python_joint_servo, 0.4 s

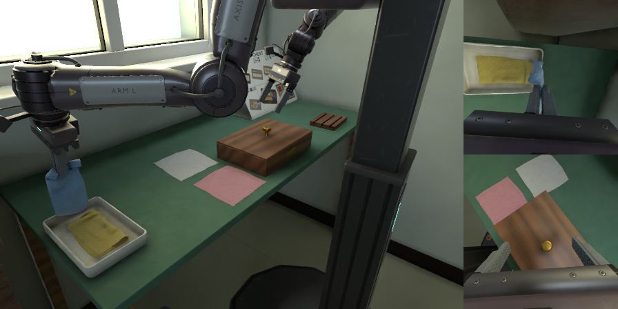R joints 11 80 -69 130 -16 -26 48, 274 -181 184, 27 38 -88, 82 -57 0, 110. L joints 7 6 40 85 -64 -80 110, 454 421 157, 21 -1 -98, 98 -7 21, 4. Torso joints 890. Base. Camera -196 668 482, 53 -72 -45, -81 -59 0
right.servo_j([0.193, 1.401, -1.207, 2.269, -0.287, -0.452, 0.840])
right.gripper.move(0.110)
left.servo_j([0.123, 0.112, 0.693, 1.483, -1.122, -1.400, 1.928])
left.gripper.move(0.004)
torso.move(0.890)
base.move(0.000, 0.000, 0.000)

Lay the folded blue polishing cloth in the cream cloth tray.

left.servo_j([0.075, 0.127, 0.668, 1.479, -1.090, -1.379, 1.920])
left.gripper.move(0.002)
